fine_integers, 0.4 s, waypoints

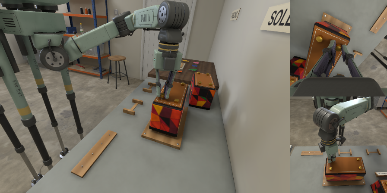R 744 -36 977, 0 0 -100, -94 -35 0, 16. Base. Camera 804 -490 1209, -23 84 -49, 95 30 6
74438,-3558,97676,-25819,17877,-27,1594,0,0,0

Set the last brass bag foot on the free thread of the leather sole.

74451,-3567,96921,-25812,17888,-23,1130,0,4,1
